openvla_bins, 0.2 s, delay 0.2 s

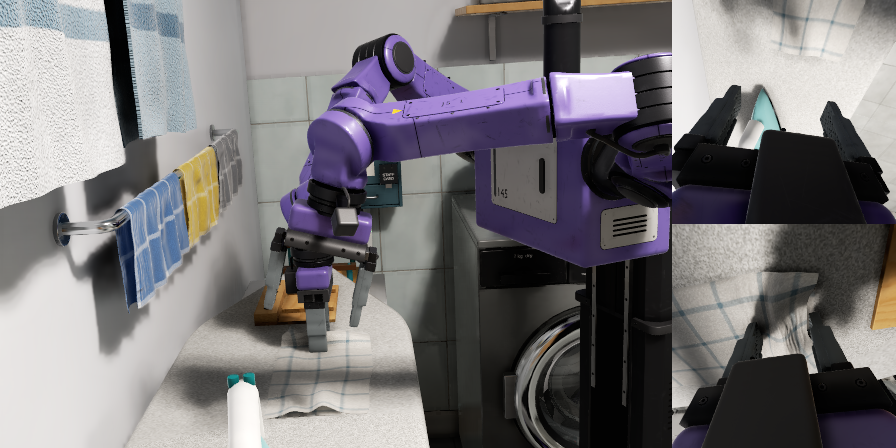R -26 180 1239, 7 97 22, 5 -23 97, 56. L -28 99 943, -20 95 24, 98 21 0, 94. Base. Camera 612, -7 -97 -23

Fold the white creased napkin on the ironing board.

128 129 125 128 128 128 120 128 128 128 128 128 128 255 128 128 128
